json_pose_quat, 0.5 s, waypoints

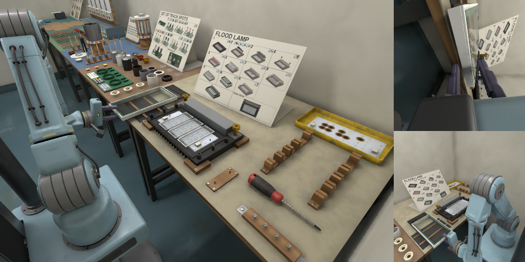R 290 331 12, 97 -1 -25, 25 0 97, 33. Base. Camera 99 -479 499, 48 63 -61, 78 -63 -3
{"arm": {"position": [0.290, 0.331, 0.012], "rotation": [0.433, 0.561, 0.559, 0.430], "gripper": 0.033}, "base": [0.000, 0.000, 0.000]}

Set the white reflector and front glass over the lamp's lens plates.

{"arm": {"position": [0.307, 0.330, 0.031]}}
